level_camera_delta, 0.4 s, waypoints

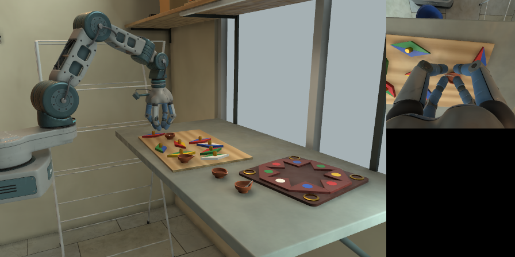R -138 292 1272, 2 100 2, 29 -2 96, 23, tips 0 -21 157, 22 0 158, 0 21 157, -21 0 157. Base. Camera 368, 0 23 97, 100 2 0

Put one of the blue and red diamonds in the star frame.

R461504571499503502501t500499501i499500500m500500500r500500500 B500500500
